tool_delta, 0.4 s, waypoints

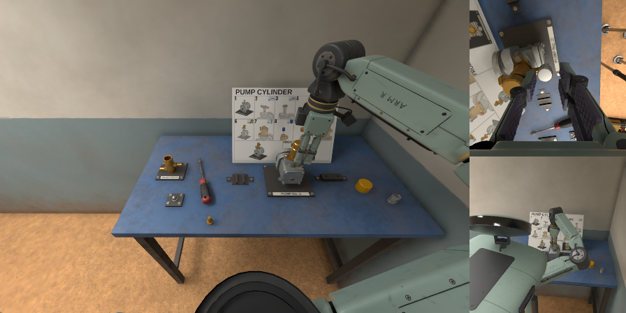R 202 344 380, 0 100 1, -22 1 -98, 33. Base. Camera 533, 0 69 73, 100 0 0

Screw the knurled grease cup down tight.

R499497502499500403500 B500500500
